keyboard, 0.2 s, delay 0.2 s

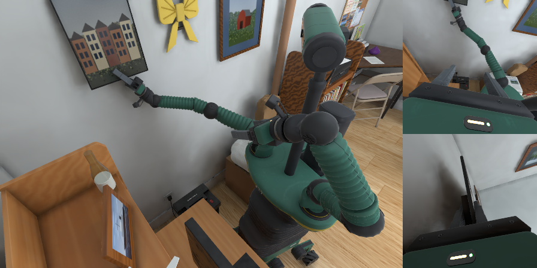R -427 397 932, -51 -82 -27, 63 -14 -77, 23. L 117 447 531, -42 56 71, 86 1 51, 80. Base. Camera 1169, -4 65 76, 100 6 0

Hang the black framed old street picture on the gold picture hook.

R> x23
